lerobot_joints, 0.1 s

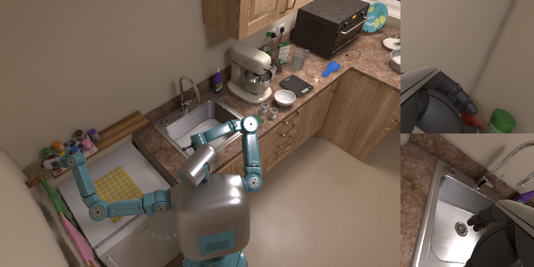R joints 137 14 -82 117 -90 98 -78, 410 3 1074, 0 0 -100, 100 0 0, 96, tips 15 -12 123, 21 106 124, 4 106 125. L joints 1 87 52 83 26 -78 113, 443 797 1195, 79 44 -43, 47 -88 -5, 23, tips 14 -24 125, 21 -54 123, 3 -69 126. Torso joints 190. Base. Camera -638 98 2399, 65 -8 -75, -19 -98 -6
{"right_j1.pos": 137.1, "right_j2.pos": 14.4, "right_j3.pos": -81.8, "right_j4.pos": 116.7, "right_j5.pos": -89.8, "right_j6.pos": 98.0, "right_j7.pos": -77.9, "right_grip.pos": 100, "right_thumb_x.pos": 15.0, "right_thumb_y.pos": -12.0, "right_thumb_z.pos": 123.1, "right_index_x.pos": 21.2, "right_index_y.pos": 105.6, "right_index_z.pos": 124.3, "right_middle_x.pos": 4.0, "right_middle_y.pos": 106.3, "right_middle_z.pos": 125.3, "left_j1.pos": 0.9, "left_j2.pos": 87.0, "left_j3.pos": 52.4, "left_j4.pos": 83.0, "left_j5.pos": 26.3, "left_j6.pos": -77.8, "left_j7.pos": 113.3, "left_grip.pos": 24, "left_thumb_x.pos": 13.7, "left_thumb_y.pos": -23.7, "left_thumb_z.pos": 124.7, "left_index_x.pos": 20.8, "left_index_y.pos": -54.3, "left_index_z.pos": 122.9, "left_middle_x.pos": 3.5, "left_middle_y.pos": -69.2, "left_middle_z.pos": 125.7, "t1.pos": 190.5, "forward.pos": 0.0, "left.pos": 0.0, "turn_left.pos": 0.0}

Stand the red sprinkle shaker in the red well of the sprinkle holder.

{"right_j1.pos": 137.1, "right_j2.pos": 14.5, "right_j3.pos": -81.8, "right_j4.pos": 116.8, "right_j5.pos": -89.8, "right_j6.pos": 98.0, "right_j7.pos": -77.9, "right_grip.pos": 100, "right_thumb_x.pos": 15.0, "right_thumb_y.pos": -12.0, "right_thumb_z.pos": 123.1, "right_index_x.pos": 21.2, "right_index_y.pos": 105.6, "right_index_z.pos": 124.3, "right_middle_x.pos": 4.0, "right_middle_y.pos": 106.3, "right_middle_z.pos": 125.3, "left_j1.pos": 1.2, "left_j2.pos": 83.0, "left_j3.pos": 52.7, "left_j4.pos": 87.0, "left_j5.pos": 20.8, "left_j6.pos": -74.8, "left_j7.pos": 115.4, "left_grip.pos": 8, "left_thumb_x.pos": 13.6, "left_thumb_y.pos": -35.8, "left_thumb_z.pos": 122.3, "left_index_x.pos": 20.6, "left_index_y.pos": -54.5, "left_index_z.pos": 122.6, "left_middle_x.pos": 4.7, "left_middle_y.pos": -57.1, "left_middle_z.pos": 121.6, "t1.pos": 190.5, "forward.pos": 0.0, "left.pos": -0.1, "turn_left.pos": 0.0}
